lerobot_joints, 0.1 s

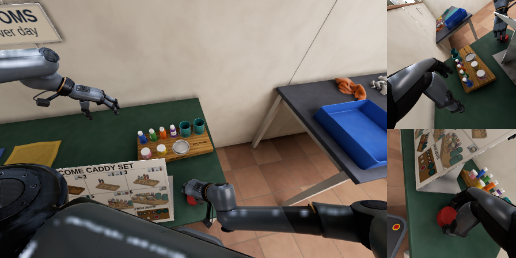R joints 42 38 -103 112 5 -36 48, 292 72 30, 0 0 -100, 30 95 0, 46, tips 16 14 123, 26 77 125, 6 76 125, -13 40 61. L joints 66 113 -88 99 146 -52 -76, 439 498 280, 0 0 -100, -61 80 0, 83, tips 17 3 124, 28 -96 125, 6 -97 125, -13 -40 67. Torso joints 808. Base. Head 16 52. Camera 122 21 735, 59 17 -79, 28 -96 0
{"right_j1.pos": 42.3, "right_j2.pos": 37.8, "right_j3.pos": -102.9, "right_j4.pos": 112.1, "right_j5.pos": 4.7, "right_j6.pos": -36.4, "right_j7.pos": 47.5, "right_grip.pos": 48, "right_thumb_x.pos": 16.2, "right_thumb_y.pos": 14.2, "right_thumb_z.pos": 123.4, "right_index_x.pos": 26.3, "right_index_y.pos": 77.4, "right_index_z.pos": 124.9, "right_middle_x.pos": 5.6, "right_middle_y.pos": 75.8, "right_middle_z.pos": 124.8, "right_ring_x.pos": -13.2, "right_ring_y.pos": 40.5, "right_ring_z.pos": 60.9, "left_j1.pos": 66.1, "left_j2.pos": 113.1, "left_j3.pos": -88.1, "left_j4.pos": 99.3, "left_j5.pos": 146.5, "left_j6.pos": -52.4, "left_j7.pos": -76.3, "left_grip.pos": 86, "left_thumb_x.pos": 16.6, "left_thumb_y.pos": 3.0, "left_thumb_z.pos": 123.7, "left_index_x.pos": 28.1, "left_index_y.pos": -96.3, "left_index_z.pos": 124.8, "left_middle_x.pos": 5.6, "left_middle_y.pos": -96.7, "left_middle_z.pos": 124.7, "left_ring_x.pos": -13.1, "left_ring_y.pos": -40.2, "left_ring_z.pos": 66.9, "t1.pos": 807.6, "forward.pos": 0.0, "left.pos": 0.0, "turn_left.pos": 0.0, "pan.pos": 16.1, "tilt.pos": 52.0}

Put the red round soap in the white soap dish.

{"right_j1.pos": 42.4, "right_j2.pos": 37.8, "right_j3.pos": -102.9, "right_j4.pos": 112.2, "right_j5.pos": 4.8, "right_j6.pos": -36.6, "right_j7.pos": 47.5, "right_grip.pos": 32, "right_thumb_x.pos": 16.8, "right_thumb_y.pos": 24.9, "right_thumb_z.pos": 122.4, "right_index_x.pos": 25.5, "right_index_y.pos": 71.8, "right_index_z.pos": 124.4, "right_middle_x.pos": 5.6, "right_middle_y.pos": 69.9, "right_middle_z.pos": 123.6, "right_ring_x.pos": -13.3, "right_ring_y.pos": 41.5, "right_ring_z.pos": 57.5, "left_j1.pos": 66.1, "left_j2.pos": 113.2, "left_j3.pos": -88.1, "left_j4.pos": 99.3, "left_j5.pos": 146.5, "left_j6.pos": -52.4, "left_j7.pos": -76.3, "left_grip.pos": 87, "left_thumb_x.pos": 16.9, "left_thumb_y.pos": 3.4, "left_thumb_z.pos": 123.5, "left_index_x.pos": 28.2, "left_index_y.pos": -96.3, "left_index_z.pos": 124.7, "left_middle_x.pos": 5.6, "left_middle_y.pos": -97.2, "left_middle_z.pos": 124.7, "left_ring_x.pos": -13.1, "left_ring_y.pos": -40.2, "left_ring_z.pos": 67.0, "t1.pos": 807.6, "forward.pos": 0.0, "left.pos": 0.0, "turn_left.pos": 0.0, "pan.pos": 16.1, "tilt.pos": 52.0}
